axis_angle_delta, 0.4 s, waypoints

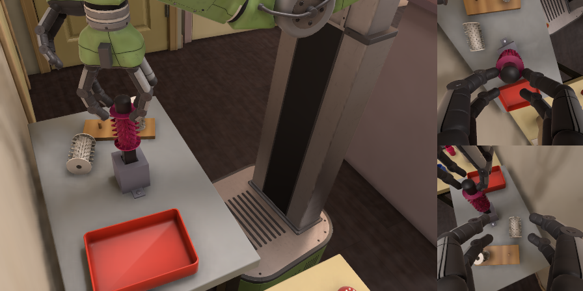R 528 -70 221, 31 59 -74, 88 -47 0, 59, tips 18 -38 147, 18 37 146, -18 37 146, -18 -37 146. L 508 80 203, -1 0 -100, -82 57 1, 33, tips 18 25 147, 18 -25 147, -18 -24 146, -18 24 146. Base. Camera 682 576 591, -46 -58 -67, -82 56 7

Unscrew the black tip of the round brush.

right position: 0.0 0.0 0.0; gripper: 5.8; thumb: 0.0 0.1 0.0; index: 0.0 0.0 0.0; middle: 0.0 0.0 0.0; ring: 0.0 0.0 0.0
left position: 0.7 -1.5 0.0; rotation: -0.01 0.00 -1.00 56.5; gripper: 3.3; thumb: 0.0 0.0 0.0; index: 0.0 0.0 0.0; middle: 0.0 0.0 0.0; ring: 0.0 0.0 0.0
base: 0.0 0.0 0.0
